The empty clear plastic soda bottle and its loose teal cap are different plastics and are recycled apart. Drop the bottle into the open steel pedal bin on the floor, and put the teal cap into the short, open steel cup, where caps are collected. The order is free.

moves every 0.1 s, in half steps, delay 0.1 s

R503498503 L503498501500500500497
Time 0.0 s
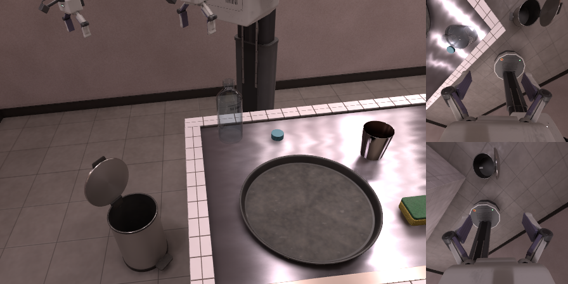C540 R370617552500600500423500564096e419537610 L484597494500600500423500564096e531512550

L513510495
L532528483500500500493
L556548472
R502498499 L571560462500500500496
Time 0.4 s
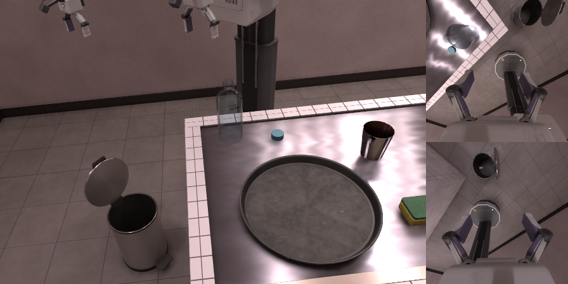C540 R370617552500600500423500564096e419537610 L489602491500600500423500564089e536513545

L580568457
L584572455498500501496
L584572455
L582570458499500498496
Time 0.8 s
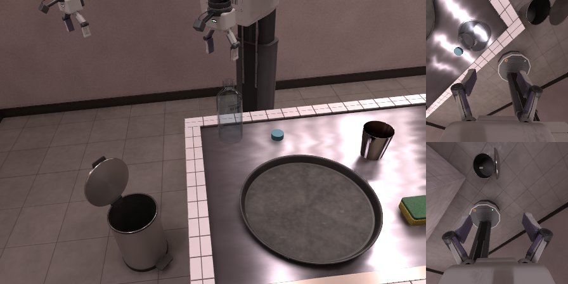C540 R370617551500600500423500564096e419537610 L505617482499600501423499564080e549518532

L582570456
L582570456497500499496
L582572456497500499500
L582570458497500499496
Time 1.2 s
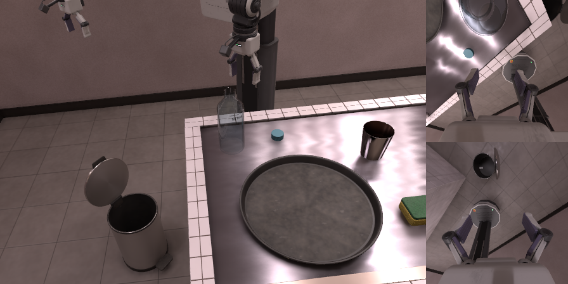C540 R370617551500600500423500564096e419537610 L521631472499600501424498564072e564529519

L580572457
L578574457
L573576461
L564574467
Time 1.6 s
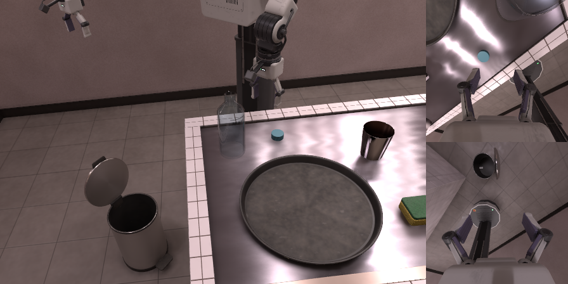C540 R371617551500600500423500564096e419537610 L535645464498600501424498565068e574538512

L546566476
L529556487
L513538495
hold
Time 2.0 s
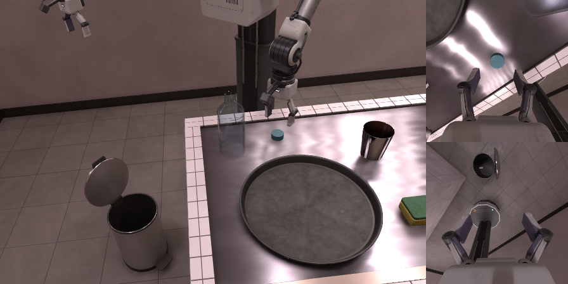C540 R371617551500600500423500564096e419537610 L543658460499600501424499564068e580549506

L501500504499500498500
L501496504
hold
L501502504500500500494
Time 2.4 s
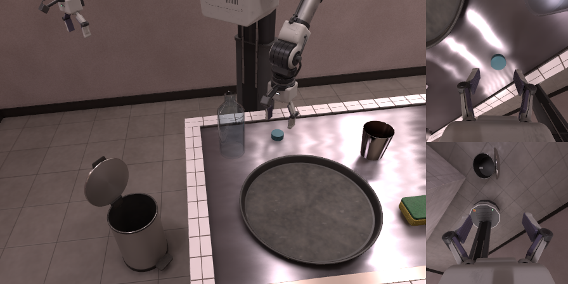C540 R371617551500600500423500564096e419537610 L544659459500600500424500564068e579550506

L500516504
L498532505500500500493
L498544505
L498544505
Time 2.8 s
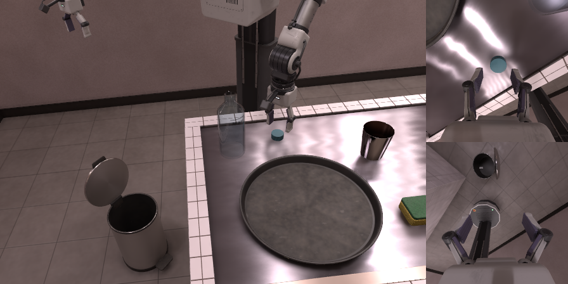C540 R371617551500600500423500564096e419537610 L543665460500600501424499564057e576553504

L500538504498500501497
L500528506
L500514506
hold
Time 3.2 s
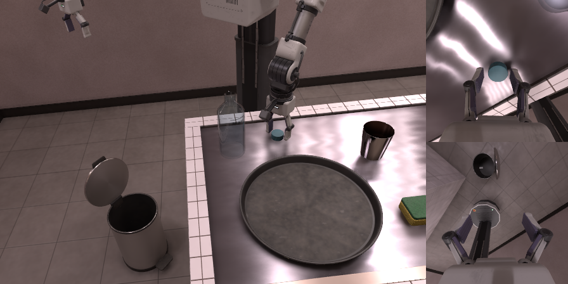C540 R371617551500600500423500564096e419537610 L543671460500600500424500564054e574556502

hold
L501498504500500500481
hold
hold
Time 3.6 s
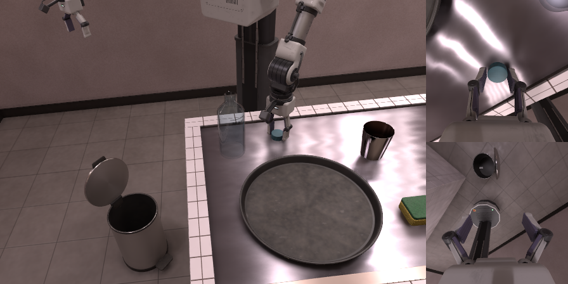C540 R371617551500600500423500564096e419537610 L543672460500600500424500565039e573556502

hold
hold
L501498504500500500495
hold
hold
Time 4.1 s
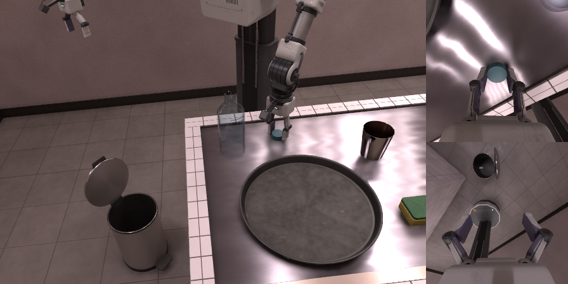C540 R371617551500600500423500564096e419537610 L543672460500600500424499565038e573557502

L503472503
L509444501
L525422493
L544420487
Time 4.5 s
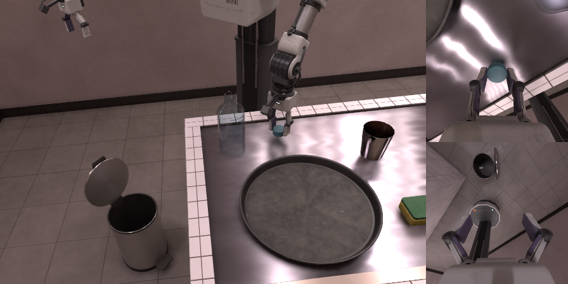C540 R370617551500600500423500564096e419537610 L544665459499600500424499565038e577554503

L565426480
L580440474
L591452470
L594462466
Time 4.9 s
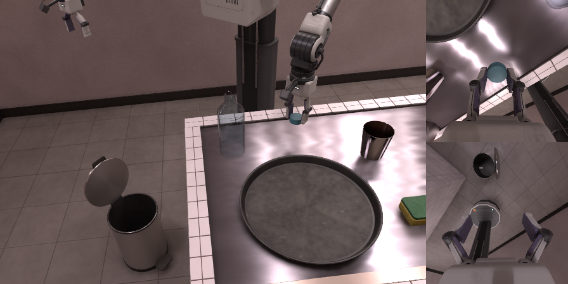C540 R371616552500600500423500564096e419537610 L557652455498600500424499565038e593552508

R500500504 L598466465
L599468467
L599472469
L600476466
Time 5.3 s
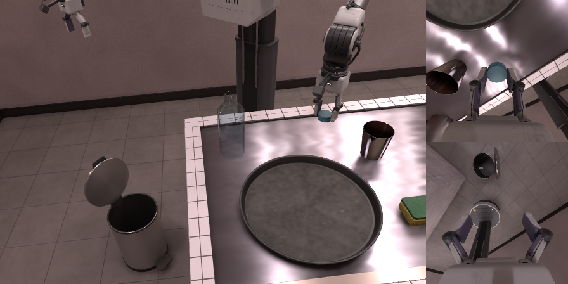C540 R371617552500600500423500564096e419538610 L579645446498600500424498565038e610560513

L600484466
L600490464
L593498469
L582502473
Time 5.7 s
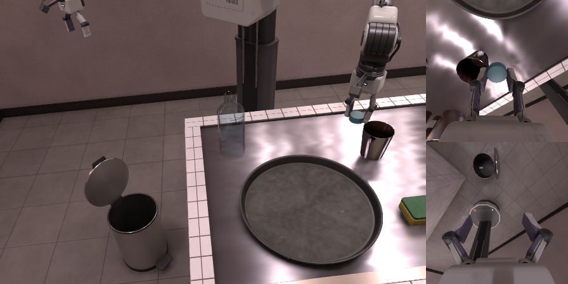C540 R371617551500600500423500564096e419538610 L596643440498600501424498565038e614564514

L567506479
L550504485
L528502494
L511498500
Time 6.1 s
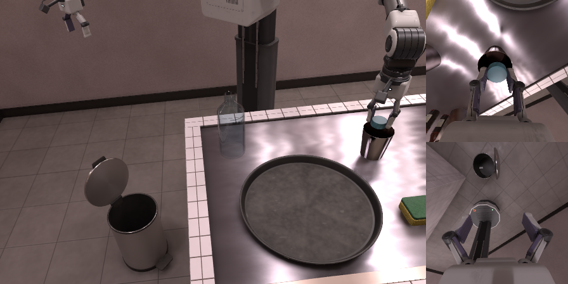C540 R371617551500600500423500564096e419538610 L608644435499600501424499564038e612568511

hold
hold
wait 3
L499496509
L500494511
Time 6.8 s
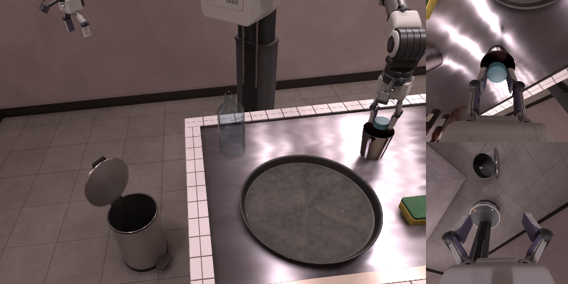C540 R371617551500600500423500564096e419538610 L609645435500600500424499565038e612568511

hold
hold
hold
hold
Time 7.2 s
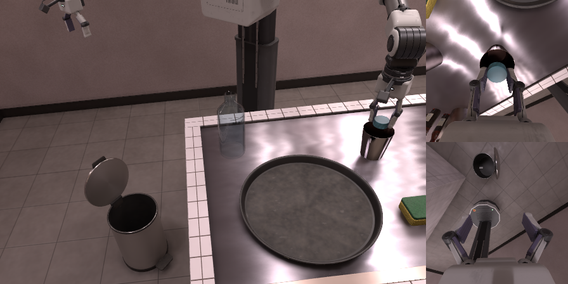C540 R371617552500600500423500564096e419538610 L609644435500600500424499565038e613568512

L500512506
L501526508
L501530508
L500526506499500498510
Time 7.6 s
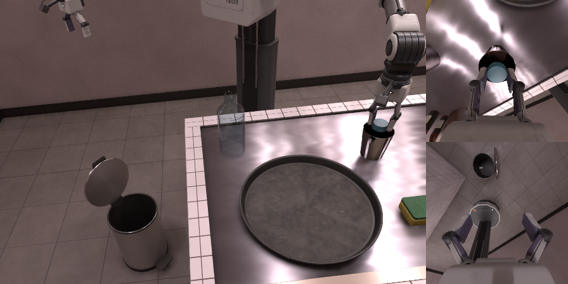C540 R371617552500600500423500564096e419538610 L609648435500600501424499565038e612569511

L500514506497500499505
hold
hold
hold
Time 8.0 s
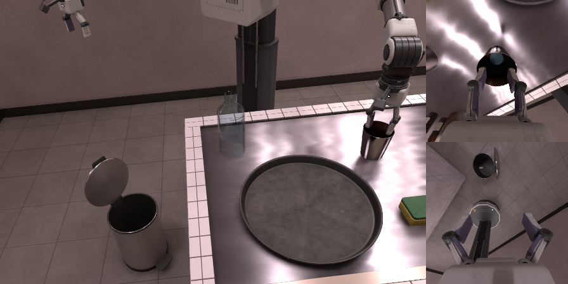C540 R370617552500600500423500564096e419538610 L609651436500600500424500565044e612570511

hold
L500498504500500500500
hold
hold
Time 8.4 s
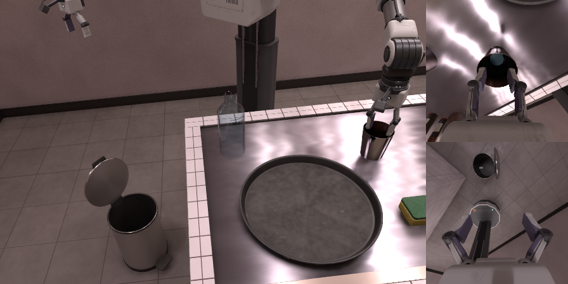C540 R371617551500600500423500564096e419538610 L609651435500600500424500565043e612570511

L500494506
hold
L500480506
L498452505
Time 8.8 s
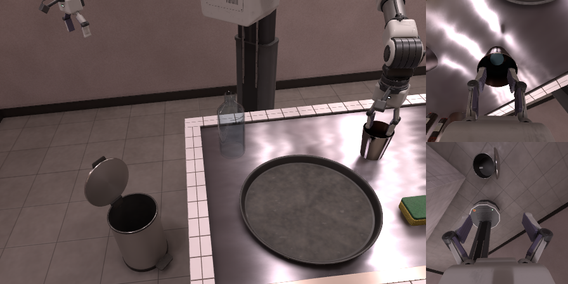C540 R371617552500600500423500564096e419538610 L609651436500600500424500565044e612570511

L482428509498500501500
L454420513497502503500
L424428518494504507505
L403444520493504509500
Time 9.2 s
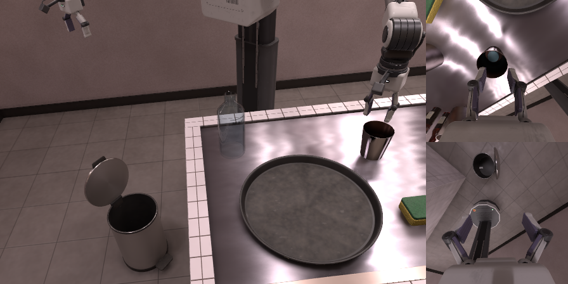C540 R371617552500600500423500564096e419538610 L603638436499600498424500565044e615566514

L390456521491506510505
L388460519491506510500
L388460521492506512503
L386460522492506512500
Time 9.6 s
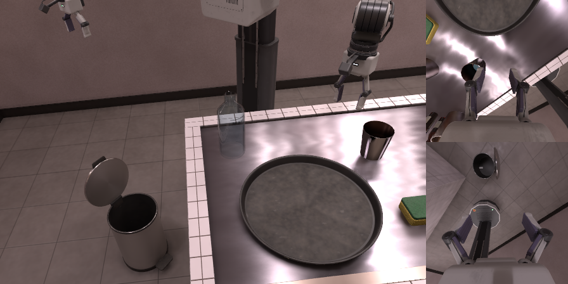C540 R371617551500600500423500564096e419538610 L582629439493599492427500568053e613558516

L386460522492506512503
L386460522492506512500
L388462519490508512500
L388462519490508512500
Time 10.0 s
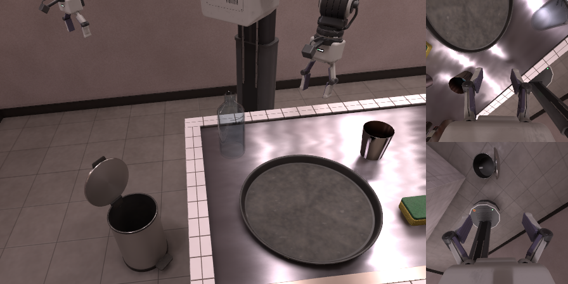C540 R371617552500600500423500564096e419537610 L559621443486598487429500571056e605547517

L388460519490506512505
L386458520490506512500
L383460519490506512503
L386464520492508512500
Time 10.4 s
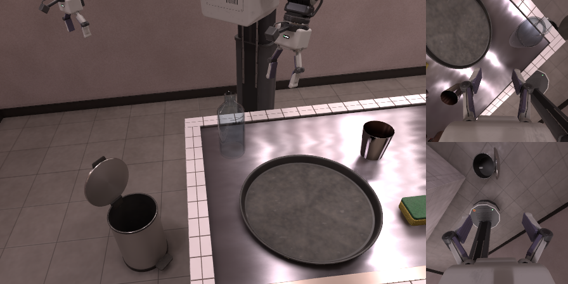C540 R371617552500600500423500564096e419537610 L534612446478595480433500574065e588533519

L387470517492506512500
L392482515494506511500
L410498511495504508500
L436516505
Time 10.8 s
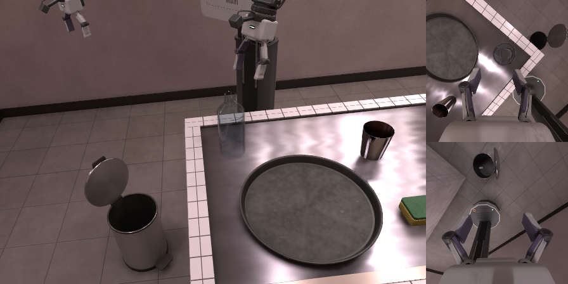C540 R370617552500600500423500564096e419537610 L515608448473593477435500576065e575527521

L464520501
L485514501
hold
hold
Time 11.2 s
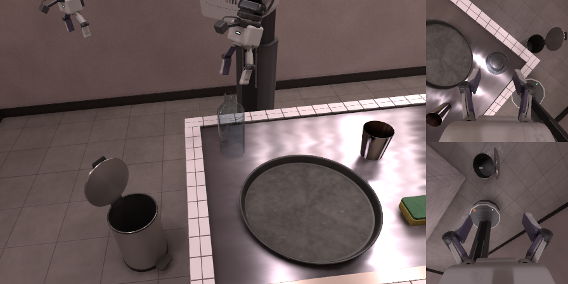C540 R370617551500600500423500564096e419537610 L509612448472593476436500577065e566527520

hold
L496516501500500500496
L490536497500500500491
L488548496
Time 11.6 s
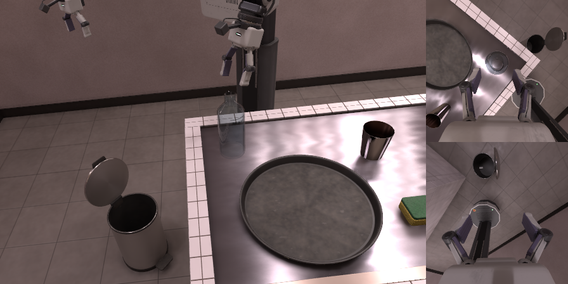C540 R371616552500600500423500564096e419537610 L509614448471593476436500577058e566528520

L490548495500500500496
L490542497
L493534498
L497518503
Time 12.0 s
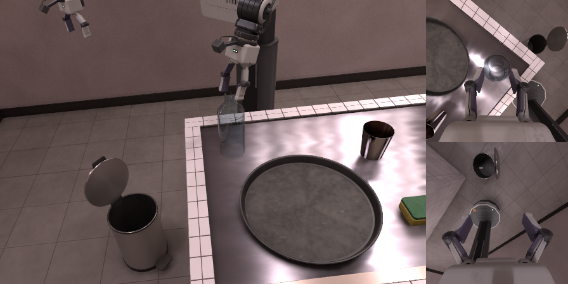C540 R371617551500600500423500564096e419537610 L506624446471593477436500577052e561533515

hold
L500498504
L500498504498500501478
hold
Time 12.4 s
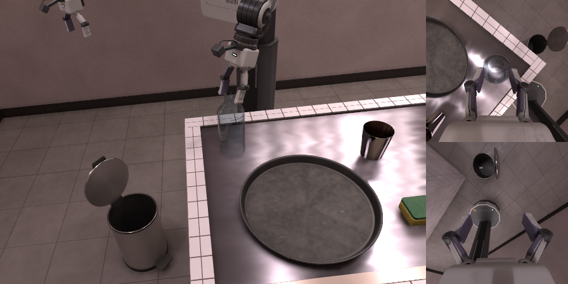C540 R371617552500600500423500564096e419537610 L506625446471593476436500577046e561533515

hold
hold
hold
L501496504500500500496
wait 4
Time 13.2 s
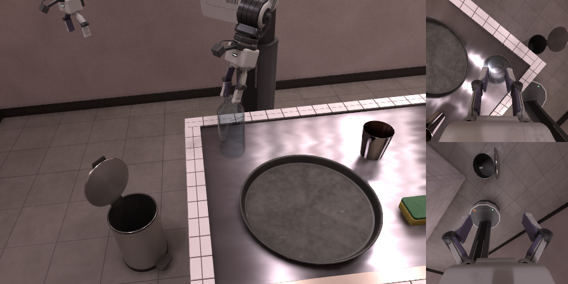C540 R371617551500600500423500564096e419537610 L506625446471593476436500577033e561533515

hold
L501496502
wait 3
L500470504
L496442506
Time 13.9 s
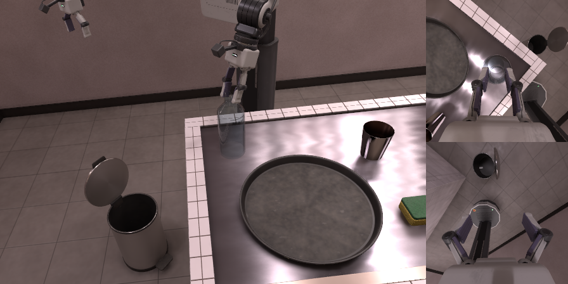C540 R371617551500600500423500564096e419537610 L506625446471593476436500577033e561533515

L477422513500502500500
L453424522500506500500
L422446530500508500500
L400474536500512500500
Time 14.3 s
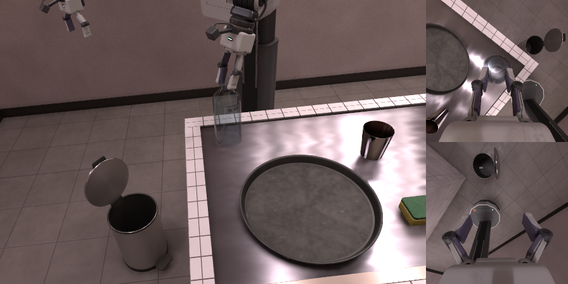C540 R371616552500600500423500564096e419537610 L502613448471593477437500578033e558528520

L388496538498512501500
L388502538498514501500
L389510540499514503500
L393516541499514503500
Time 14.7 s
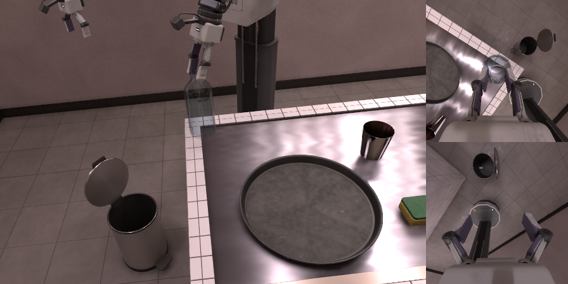C540 R370617551500600500423500564096e419537610 L481610454470593479443500582033e540527525

L393524541499512503500
L398534541499514503500
L401546542501514502500
L409556541501514502500
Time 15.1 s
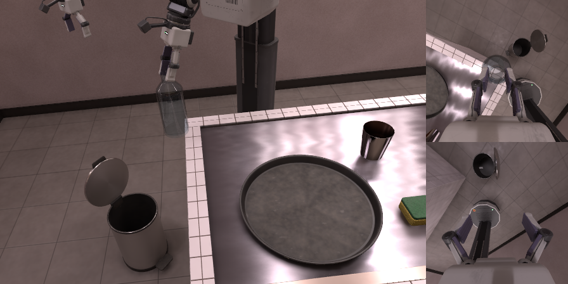C540 R370617552500600500423500564096e419537610 L459615462468593482451500587033e522532529

L414566544501514502500
L421572545501514502500
L427576545501514502500
L429578544501514502500
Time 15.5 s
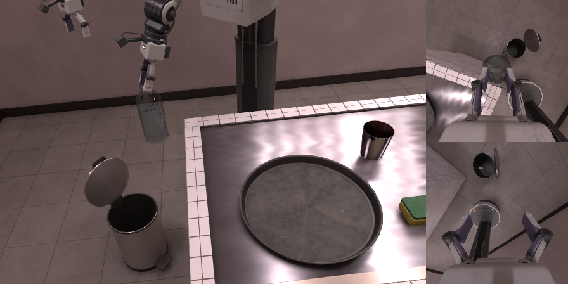C540 R370617552500600500423500564096e419537610 L441627470466593485460500592033e508542532

L432580545501516504500
L434580545500514504500
L434584546500514506500
L435582548500514506500
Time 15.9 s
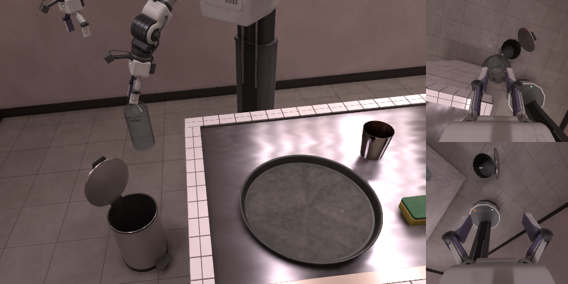C540 R370617552500600500423500564096e419537610 L427643479464593490469499595033e497554533

L436584550501514508500
L438582550502514510500
L439582553502512512500
L439580553501512513500
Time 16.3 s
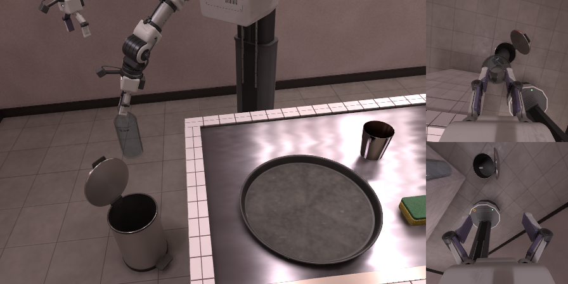C540 R370617552500600500423500564096e419537610 L413660488459591494478497598033e489570535

L442582554499512515500
L444580556500512517500
L450576553500508517500
L455568551500506517500
